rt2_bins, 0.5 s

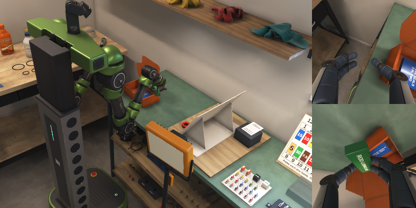R 511 -148 150, 32 42 -85, -68 73 10, 28, tips 0 -24 145, 12 22 146, -12 21 146. L 503 219 118, 56 16 -81, 26 -96 0, 32, tips 0 25 146, 12 -24 147, -12 -24 147. Base. Camera -791 -1330 1315, 60 54 -59, 70 -72 5

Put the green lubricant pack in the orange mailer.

0 149 219 101 126 136 124 228 128 129 128 128 127 128 128 127 128 128 129 128 128 128 128 190 128 128 128 128 128 128 128 128 128 128 128 128
